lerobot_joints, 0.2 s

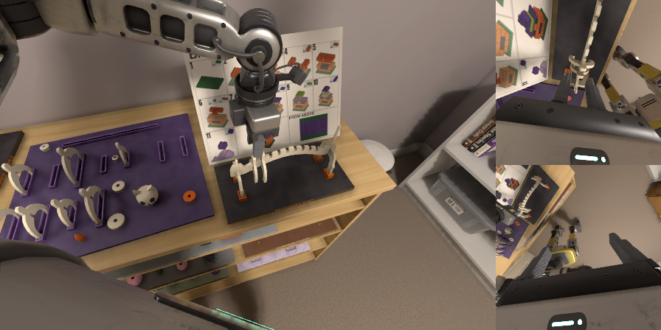R joints 168 40 -127 86 -37 115 -141, 316 -251 553, 0 0 -100, 0 -100 0, 110. L joints 101 31 -108 106 -85 76 17, 414 96 163, 1 -1 -100, -83 -55 0, 28. Torso joints 482. Base. Head 17 53. Camera 111 21 506, 58 17 -80, 29 -96 0
{"right_j1.pos": 167.9, "right_j2.pos": 40.1, "right_j3.pos": -126.7, "right_j4.pos": 86.5, "right_j5.pos": -37.0, "right_j6.pos": 115.1, "right_j7.pos": -140.8, "right_grip.pos": 100, "left_j1.pos": 100.8, "left_j2.pos": 31.0, "left_j3.pos": -107.6, "left_j4.pos": 106.2, "left_j5.pos": -84.6, "left_j6.pos": 75.6, "left_j7.pos": 16.6, "left_grip.pos": 25, "t1.pos": 481.6, "forward.pos": 0.0, "left.pos": 0.0, "turn_left.pos": 0.0, "pan.pos": 16.6, "tilt.pos": 53.1}

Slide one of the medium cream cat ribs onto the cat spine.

{"right_j1.pos": 167.9, "right_j2.pos": 40.1, "right_j3.pos": -126.7, "right_j4.pos": 86.5, "right_j5.pos": -37.0, "right_j6.pos": 115.1, "right_j7.pos": -140.8, "right_grip.pos": 100, "left_j1.pos": 102.0, "left_j2.pos": 40.0, "left_j3.pos": -108.4, "left_j4.pos": 112.4, "left_j5.pos": -85.7, "left_j6.pos": 76.3, "left_j7.pos": 14.0, "left_grip.pos": 25, "t1.pos": 481.6, "forward.pos": 0.0, "left.pos": 0.0, "turn_left.pos": 0.0, "pan.pos": 16.6, "tilt.pos": 53.0}
